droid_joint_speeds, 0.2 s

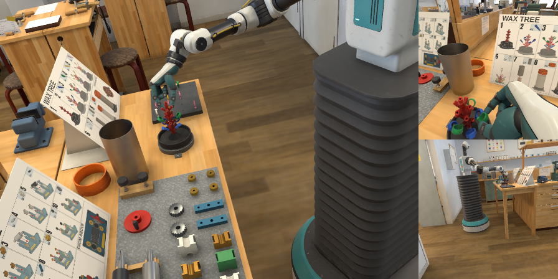R joints -2 60 100 66 -44 42, 491 -436 978, 22 54 -81, 92 -39 -2, 6, tips 15 32 124, 15 62 125, 6 44 68, -10 41 61, -21 40 55. Torso joints 413. Base. Camera 870 633 1657, -34 -72 -60, -83 53 -16

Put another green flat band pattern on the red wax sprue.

[0.04, -0.11, 0.00, -0.10, -0.05, 0.00, 1.00, 0.000, 0.000, 0.000, 0.000, 0.000, 0.000, 0.000, 0.000, 0.000, 0.000, 0.000, 0.000, 0.000, 0.000, 0.000, 0.000, 0.000, 0.000, 0.00]
